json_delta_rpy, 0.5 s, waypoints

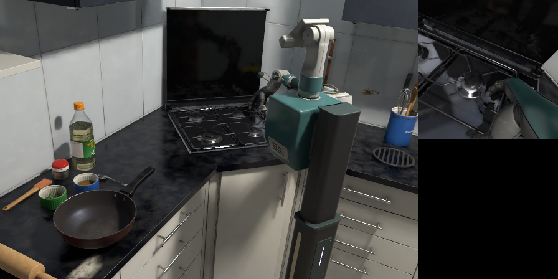R 705 -289 966, -14 39 -91, 97 -14 -21, 74, tips 15 2 124, 24 91 125, 6 91 125, -10 40 66, -21 39 60. Base. Camera -870 909 1751, 77 -45 -45, -48 -87 6

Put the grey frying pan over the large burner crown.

{"arm": {"position": {"x": 0.4, "y": 0.3, "z": 18.5}, "rotation": {"roll": 0.0, "pitch": 0.1, "yaw": 0.1}, "grip": 0.78, "thumb": {"thumb_x": -0.1, "thumb_y": 0.1, "thumb_z": 0.0}, "index": {"index_x": 0.0, "index_y": 0.5, "index_z": -0.1}, "middle": {"middle_x": 0.0, "middle_y": 0.2, "middle_z": 0.0}, "ring": {"ring_x": -0.1, "ring_y": 0.4, "ring_z": 0.3}, "little": {"little_x": 0.2, "little_y": 0.0, "little_z": 0.0}}}
